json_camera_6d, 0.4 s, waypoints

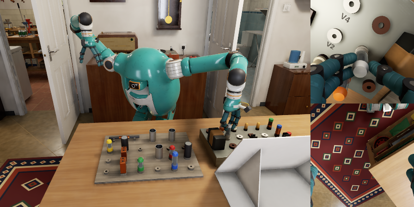R -380 -243 1244, 0 91 41, 89 19 -41, 126, tips 0 -75 146, 12 74 147, -12 74 147. L 332 104 956, 2 90 44, -81 27 -53, 16, tips 0 17 145, 12 -15 147, -12 -17 147. Base. Camera 610, 0 -91 -41
{"right": {"position": [-0.380, -0.243, 1.244], "rotation": [0.456, -0.368, 0.810, 0.890, 0.189, -0.415], "gripper": 0.126, "thumb": [0.000, -0.075, 0.146], "index": [0.012, 0.074, 0.147], "middle": [-0.012, 0.074, 0.147]}, "left": {"position": [0.332, 0.104, 0.956], "rotation": [0.592, 0.345, -0.728, -0.806, 0.271, -0.527], "gripper": 0.016, "thumb": [0.000, 0.017, 0.145], "index": [0.012, -0.015, 0.147], "middle": [-0.012, -0.017, 0.147]}, "base": [0.000, 0.000, 0.000]}

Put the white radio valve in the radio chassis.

{"right": {"position": [-0.380, -0.243, 1.244], "rotation": [0.456, -0.368, 0.810, 0.890, 0.189, -0.415], "gripper": 0.126, "thumb": [0.000, -0.075, 0.146], "index": [0.012, 0.074, 0.147], "middle": [-0.012, 0.074, 0.147]}, "left": {"position": [0.329, 0.076, 0.944], "rotation": [0.595, 0.344, -0.726, -0.803, 0.272, -0.529], "gripper": 0.022, "thumb": [0.000, 0.019, 0.144], "index": [0.012, -0.020, 0.146], "middle": [-0.012, -0.020, 0.146]}, "base": [0.000, 0.000, 0.000]}
